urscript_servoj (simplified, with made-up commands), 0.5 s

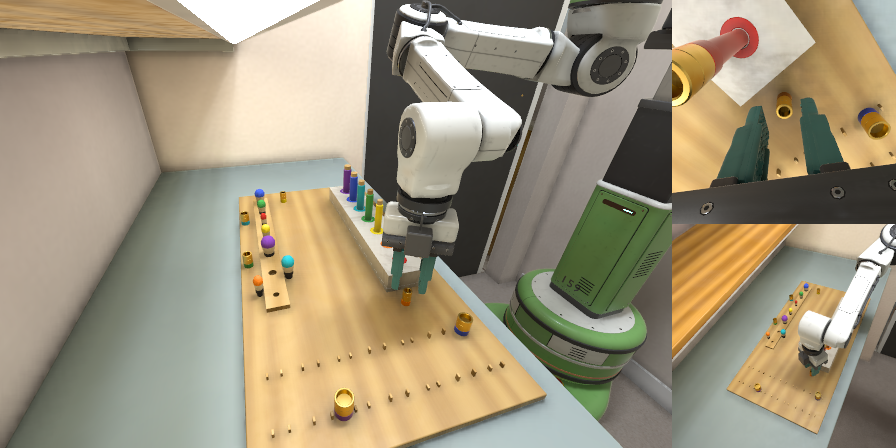R joints 19 98 -108 106 94 -71 26, 816 218 979, 0 0 -100, -87 50 0, 30. Torso joints 467. Camera 1030 531 1293, -24 -83 -51, -96 28 1
servoj([0.3242, 1.7174, -1.8824, 1.8505, 1.6342, -1.2354, 0.4460])
rq_move(174)
set_torso([0.467])

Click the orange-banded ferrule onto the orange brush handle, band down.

servoj([0.3154, 1.6792, -1.9103, 1.8369, 1.5926, -1.2180, 0.4526])
rq_move(255)
